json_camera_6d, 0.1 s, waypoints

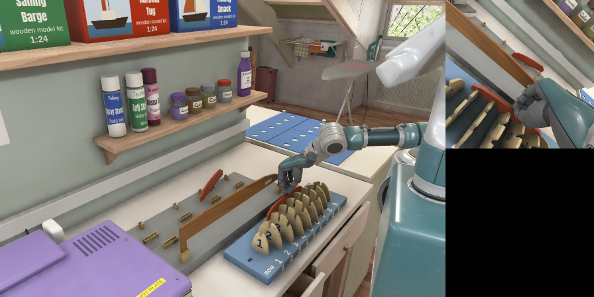R 207 131 1038, -2 92 40, -81 -25 53, 0, tips 15 46 122, 21 55 125, 4 53 124, -13 55 122, -28 57 110. Base. Camera 686, 0 -91 -42
{"arm": {"position": [0.207, 0.131, 1.038], "rotation": [-0.580, 0.313, -0.752, -0.814, -0.247, 0.526], "gripper": 0.000, "thumb": [0.015, 0.046, 0.122], "index": [0.021, 0.055, 0.125], "middle": [0.004, 0.053, 0.124], "ring": [-0.013, 0.055, 0.122], "little": [-0.028, 0.057, 0.110]}, "base": [0.000, 0.000, 0.000]}

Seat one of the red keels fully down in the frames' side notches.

{"arm": {"position": [0.207, 0.122, 1.034], "rotation": [-0.580, 0.318, -0.750, -0.814, -0.252, 0.523], "gripper": 0.021, "thumb": [0.015, 0.028, 0.125], "index": [0.021, 0.066, 0.125], "middle": [0.004, 0.063, 0.125], "ring": [-0.012, 0.066, 0.122], "little": [-0.028, 0.065, 0.110]}, "base": [0.000, 0.000, 0.000]}
